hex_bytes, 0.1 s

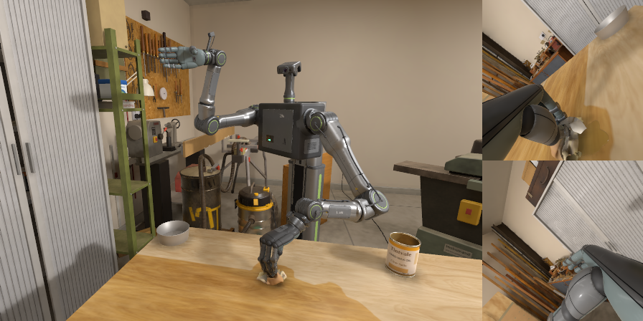R -248 -198 1046, -7 17 -98, -100 -2 7, 114, tips 18 -13 147, 25 124 148, 5 125 149, -15 125 145, -33 123 122. L 95 546 742, -16 95 -27, 92 24 30, 0, tips 18 -47 149, 25 -64 151, 5 -61 149, -15 -57 145, -33 -60 130. Camera 645, 0 22 97, 100 0 0

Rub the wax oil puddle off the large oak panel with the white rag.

8008007FF8008008000008008008008008008008008008008008008008008008008207AA731800800800FFA800800800800800800800800800800800800800800800
